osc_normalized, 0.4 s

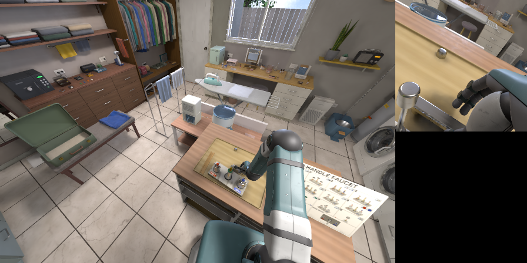R 575 50 48, 7 25 -96, 96 -29 0, 33, tips 15 23 125, 24 71 125, 7 71 125. Base. Camera 17 199 941, 66 22 -71, 32 -95 0

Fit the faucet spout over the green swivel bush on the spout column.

[-0.002, -0.001, -0.089, 0.015, -0.010, -0.018, 0.48, 0.000, 0.007, -0.003, 0.000, -0.011, 0.000, 0.000, -0.008, 0.000, 0.000, 0.000, 0.000]
